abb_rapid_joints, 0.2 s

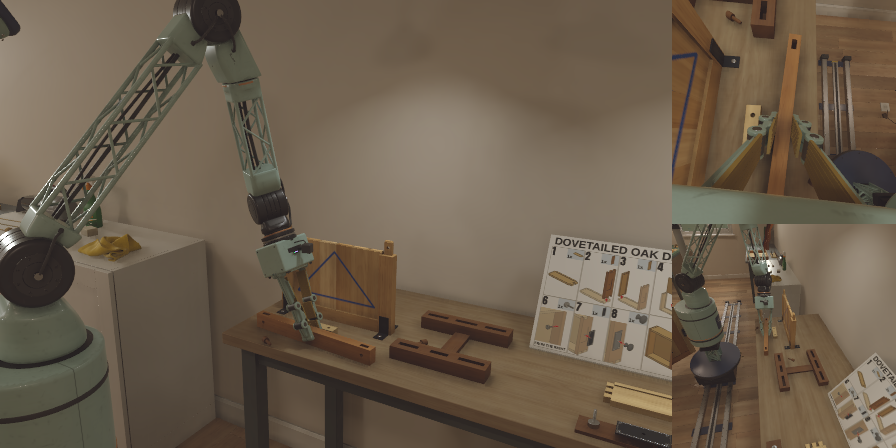R joints 23 35 133 -80 23 150, 524 -354 38, -4 -41 -91, -100 9 0, 26. Torso joints 26. Base. Camera -594 -1089 673, 83 49 -26, 51 -86 0
MoveAbsJ [23.1,35.3,133.0,-80.5,23.2,150.3], vmax, fine, tool0;
g_MoveTo 25.5;
Set_torso [25.6];
Set_base [0.0,0.0,0.0];

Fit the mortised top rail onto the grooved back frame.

MoveAbsJ [23.1,34.5,132.9,-78.6,23.4,148.3], vmax, fine, tool0;
g_MoveTo 0.6;
